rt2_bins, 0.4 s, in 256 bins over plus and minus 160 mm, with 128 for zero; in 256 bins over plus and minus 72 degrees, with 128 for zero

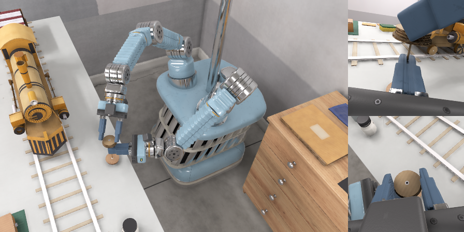R 613 290 133, 44 63 -64, 82 -58 0, 44. L 612 292 67, 91 -42 -1, -42 -91 0, 1. Camera 773 975 1016, -34 -57 -74, -88 47 5

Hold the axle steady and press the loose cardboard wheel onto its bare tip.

0 128 128 123 128 128 128 148 128 128 128 128 128 128 255
